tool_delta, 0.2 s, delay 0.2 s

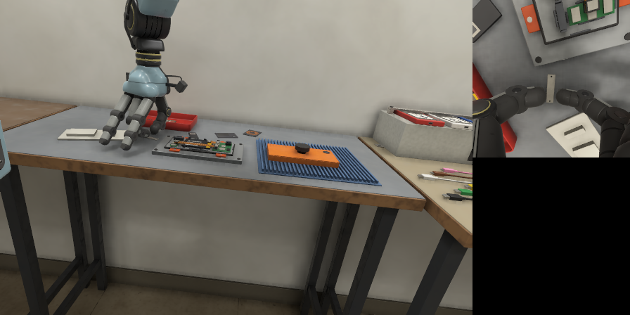R -207 242 714, 0 100 0, -36 0 -93, 12, tips 0 -19 158, 30 124 157, 0 17 160, -30 124 157. Camera 254, 4 37 93, 100 -10 0

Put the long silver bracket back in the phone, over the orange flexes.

R501500510500500500501t500499500i500501500m500500500r500500500
